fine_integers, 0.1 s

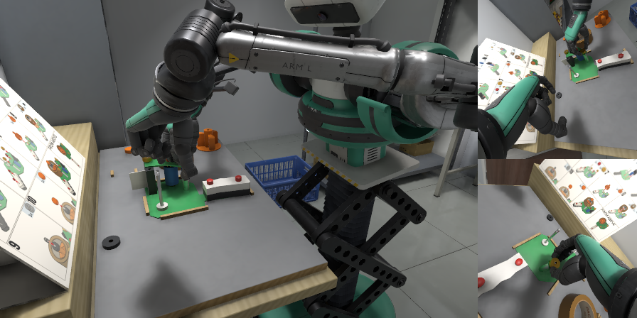R 462 -51 113, 0 2 -100, 92 38 0, 17, tips 15 32 123, 24 64 125, 6 64 125, -10 43 55, -22 42 51. L 526 199 212, 1 -1 -100, -35 94 -1, 37, tips 15 -11 113, 15 -83 114, 7 -44 74, -10 -40 66, -21 -39 60. Base. Camera 587 643 440, -33 -84 -43, -93 36 -1
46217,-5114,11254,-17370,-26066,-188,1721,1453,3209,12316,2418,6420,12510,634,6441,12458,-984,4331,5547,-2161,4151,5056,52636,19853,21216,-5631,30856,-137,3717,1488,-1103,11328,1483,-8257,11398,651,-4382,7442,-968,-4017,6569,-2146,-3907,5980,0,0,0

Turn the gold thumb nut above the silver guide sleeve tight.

46326,-4967,11285,-22867,-21484,-63,279,1694,4698,11821,2257,5692,12289,615,5736,12204,-1017,4279,5561,-2119,4150,5056,52625,19919,21223,-5631,30854,-151,3712,1395,-1105,11301,1486,-8252,11403,651,-4383,7453,-972,-4004,6525,-2092,-3880,5937,-11,2,1
